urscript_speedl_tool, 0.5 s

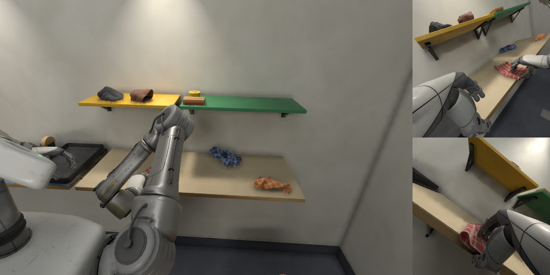R -286 619 773, 4 79 61, 5 -61 79, 42, tips 14 22 134, 25 79 135, 7 80 135, -12 80 132. L -572 501 722, 27 96 5, -48 18 -86, 50, tips 13 -18 134, 25 -83 136, 6 -84 135, -11 -84 132. Base. Camera 622, 1 42 91, 100 -2 0

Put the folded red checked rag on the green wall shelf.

speedl(in_tool([0.001, 0.004, -0.009, 0.27, 0.00, 0.00]), a=5) # right
rq_move(185) # right
set_thumb([0.002, 0.020, -0.002]) # right
set_index([0.000, -0.014, -0.001]) # right
set_middle([0.000, -0.013, -0.002]) # right
set_ring([0.000, -0.019, 0.000]) # right
speedl(in_tool([0.000, 0.000, 0.000, 0.00, 0.00, 0.00]), a=5) # left
rq_move(133) # left
set_thumb([0.000, 0.000, 0.000]) # left
set_index([0.000, 0.000, 0.000]) # left
set_middle([0.000, 0.000, 0.000]) # left
set_ring([0.000, 0.000, 0.000]) # left
set_base([0.000, 0.000, 0.000])
